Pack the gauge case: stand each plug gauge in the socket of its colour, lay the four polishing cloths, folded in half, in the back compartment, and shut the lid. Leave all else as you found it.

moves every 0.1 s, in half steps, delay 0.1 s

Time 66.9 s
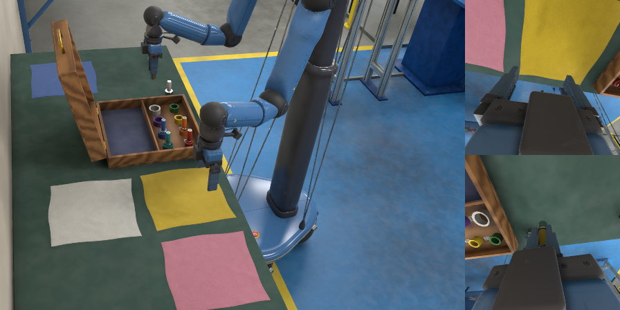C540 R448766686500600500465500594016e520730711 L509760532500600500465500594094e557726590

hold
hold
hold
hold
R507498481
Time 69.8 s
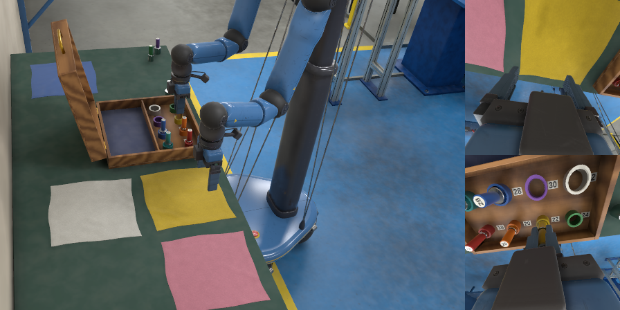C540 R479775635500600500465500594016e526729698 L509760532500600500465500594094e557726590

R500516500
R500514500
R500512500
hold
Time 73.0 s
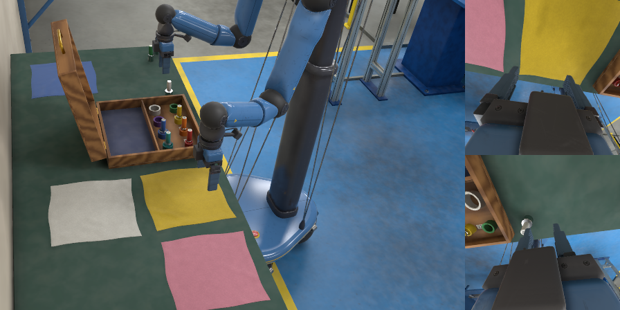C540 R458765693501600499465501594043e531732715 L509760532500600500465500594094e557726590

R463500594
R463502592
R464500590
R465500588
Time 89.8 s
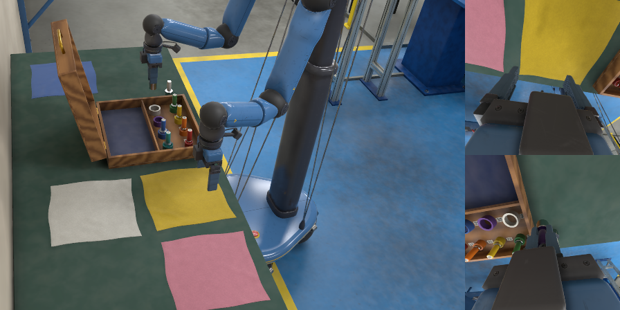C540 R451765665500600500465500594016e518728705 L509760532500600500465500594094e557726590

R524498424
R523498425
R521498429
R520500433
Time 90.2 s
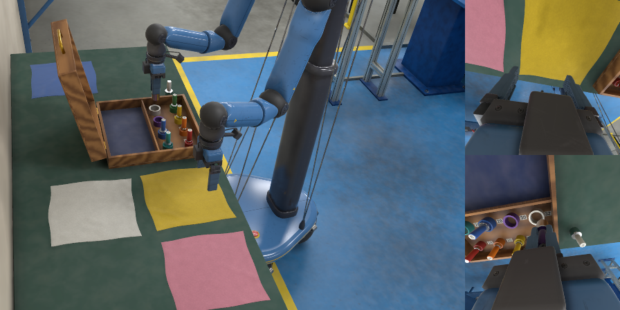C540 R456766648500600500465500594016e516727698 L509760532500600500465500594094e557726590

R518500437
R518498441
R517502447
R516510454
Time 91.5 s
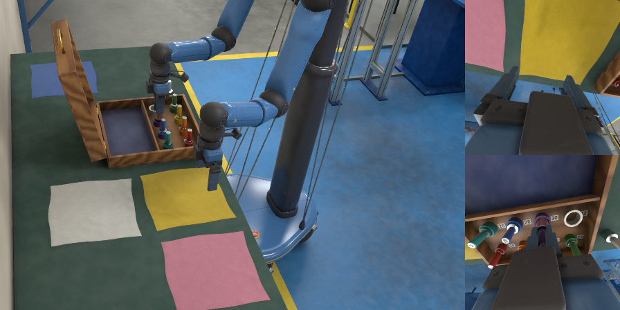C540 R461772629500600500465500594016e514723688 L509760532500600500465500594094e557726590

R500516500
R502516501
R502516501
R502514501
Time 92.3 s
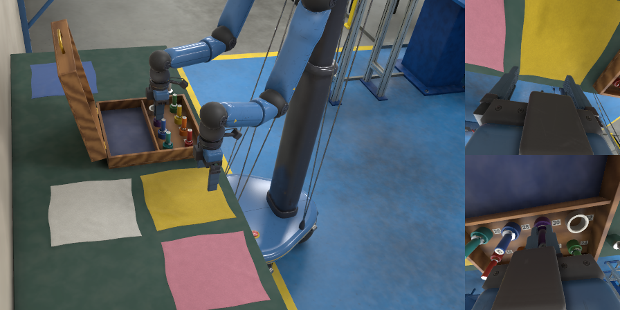C540 R461779629500600500465500594016e515723688 L509760532500600500465500594094e557726590

R502498501500500500524
hold
hold
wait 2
R500500500
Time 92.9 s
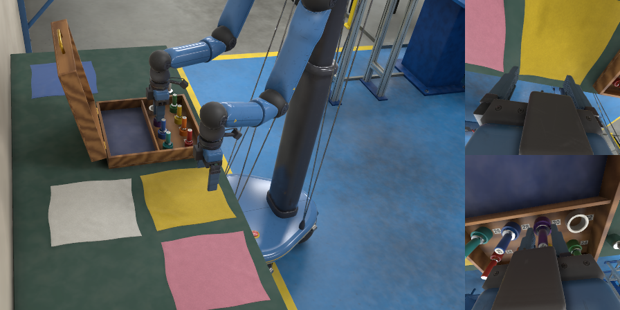C540 R461779629500600500465500594041e515723688 L509760532500600500465500594094e557725590

hold
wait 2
R500474500
R501446503
R502434513
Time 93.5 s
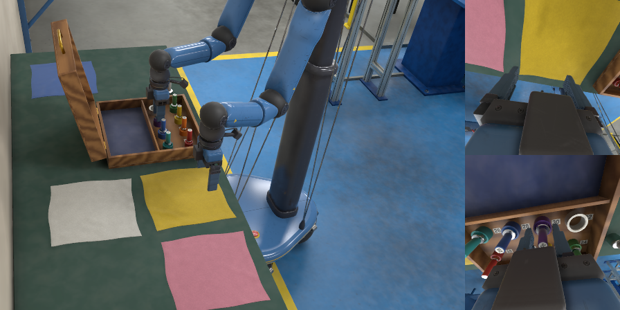C540 R461777629500600500465500594040e515723688 L509760532500600500465500594094e557726590

R502438532
R505462563
R507490592500500500503
R507504606
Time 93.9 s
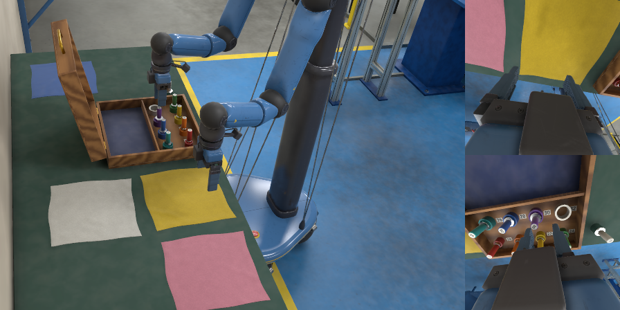C540 R462764636500600500465500594040e516725692 L509760532500600500465500594094e557725590

R507504611
R506504608
R508504605
R506504596
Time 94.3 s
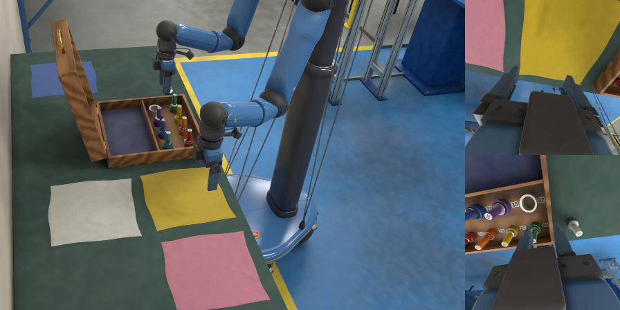C540 R464765660500600499465501594043e525730706 L509760532500600500465500594094e557725590

R505506586
R505522563
R502540536
R500546516
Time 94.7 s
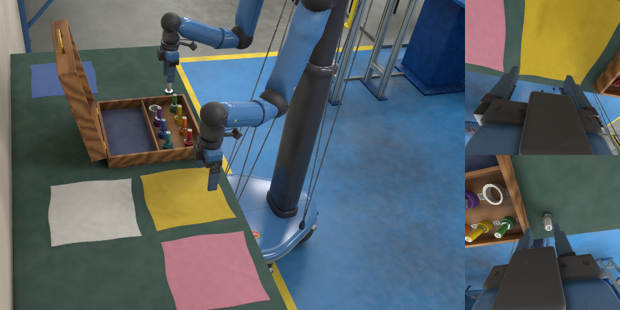C540 R465767678500600499465501594043e533732714 L509760532500600500465500594094e557725590

R500544504
R500538500
R501534498
R500528500
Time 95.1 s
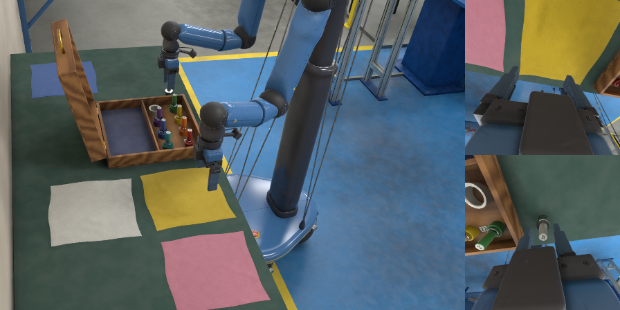C540 R465777680500600500465500594043e536732715 L509760532500600500465500594094e557726590

R500518500
R500508500
hold
hold
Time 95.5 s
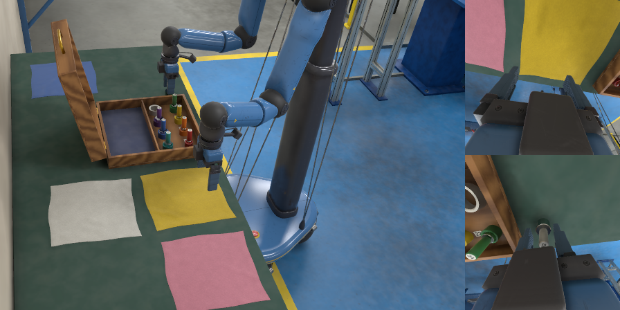C540 R465781680500600500465500594043e536732715 L509760532500600500465500594094e557726590

R502500501500500500460
R502500501500500500460
R500500500500500500460
R500500500500500500460
hold
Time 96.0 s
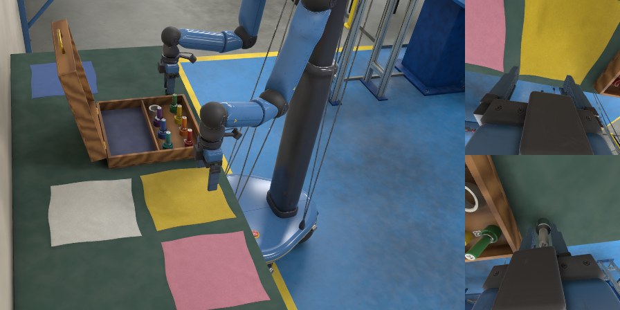C540 R465782680500600500465500594027e536732716 L509760532500600500465500594094e557726590

hold
hold
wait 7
R500480500
R500458500
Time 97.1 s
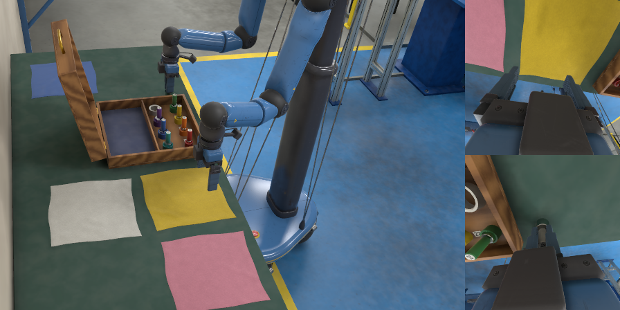C540 R465782680500600500465500594016e536732716 L509760532500600500465500594094e557726590

R499442497
R498436492
R490446469
R484462444
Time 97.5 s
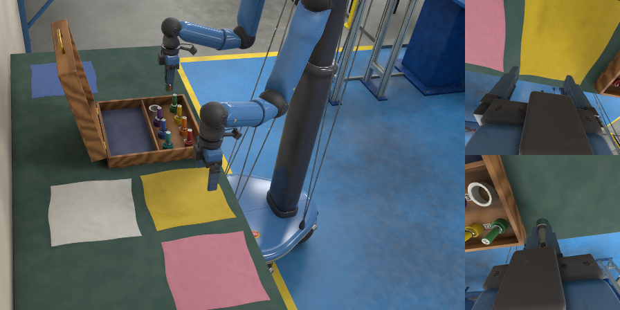C540 R465770679500600500465500594016e534732714 L509760532500600500465500594094e557726590

R480482428
R476494421
R477498420
R478500422
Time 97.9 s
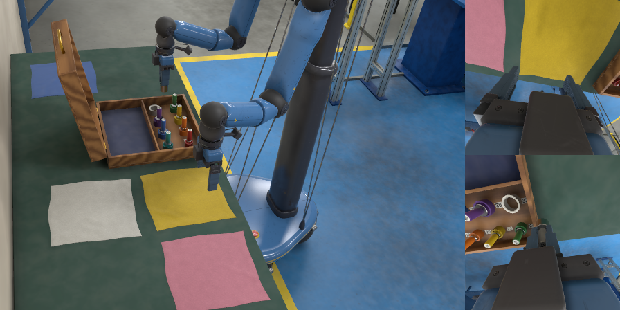C540 R461766665500600500465500594016e524730707 L509760532500600500465500594094e557726590

R480504428
R483508437
R490522462
R496534484
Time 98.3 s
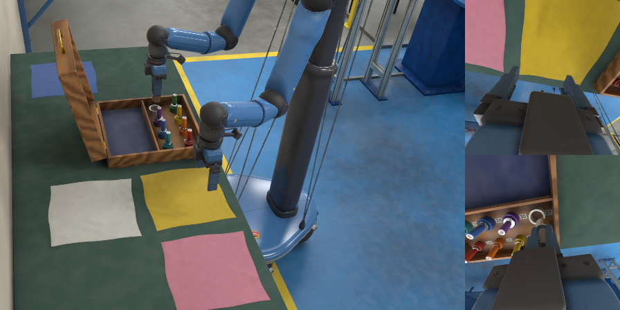C540 R456767649500600500465500594016e516727698 L509760532500600500465500594094e557726590

R498524496
hold
hold
hold
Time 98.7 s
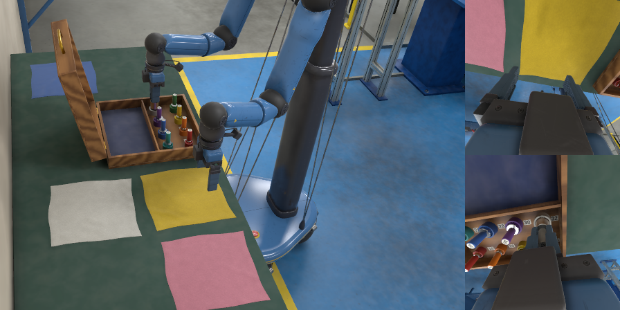C540 R455772646500600500465500594016e516726697 L509760532500600500465500594094e557726590

R503502499
R503508499
R500514500
R500516500
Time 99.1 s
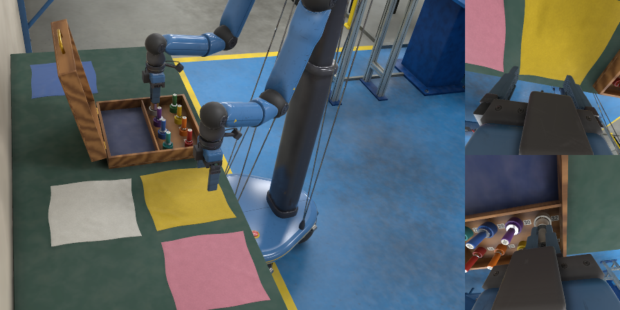C540 R455773646500600500465500594016e516726697 L509760532500600500465500594094e557726590

R500516500
R500516500
R500514500
R500510500
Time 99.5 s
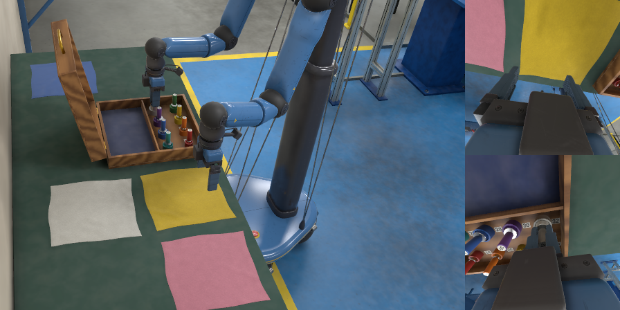C540 R455777646500600500465500594016e516726697 L509760532500600500465500594094e557726590

R500504500
hold
hold
E496508
E487531
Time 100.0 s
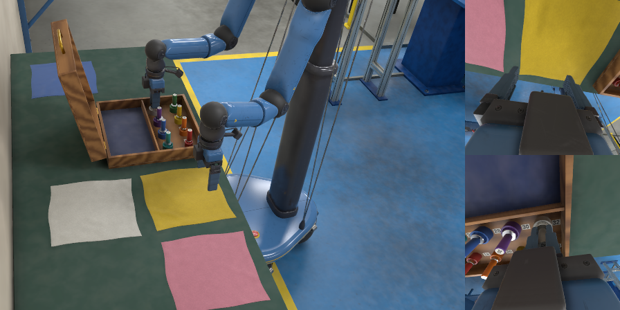C540 R455779646500600500465500594016e516726697 L509760532500600500465500594094e557725590

E475558
E468574
E470569
E481546
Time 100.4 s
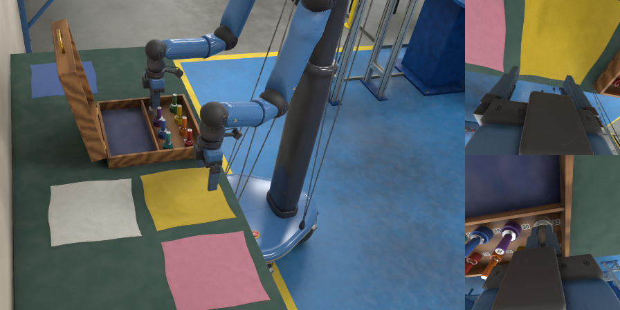C540 R455779646500600500465500594016e516726697 L509760532500600500465500594094e557726590

hold
hold
hold
hold
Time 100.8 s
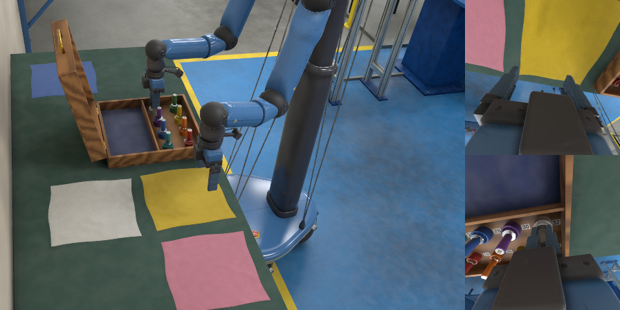C540 R455779646500600500465500594016e516726697 L509760532500600500465500594094e557726590

hold
hold
R500502500500500500524
hold
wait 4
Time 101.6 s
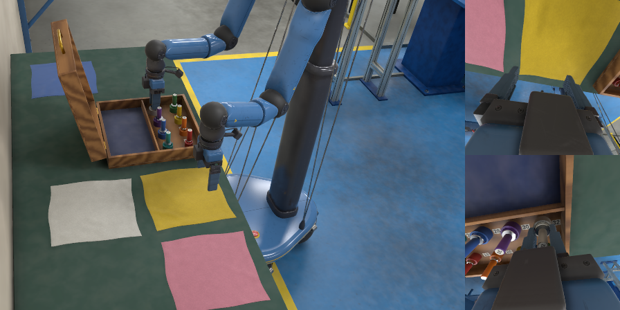C540 R455779646500600500465500594036e516726697 L509760532500600500465500594094e557726590

R502494501
R502476501
R500456500
R500442500
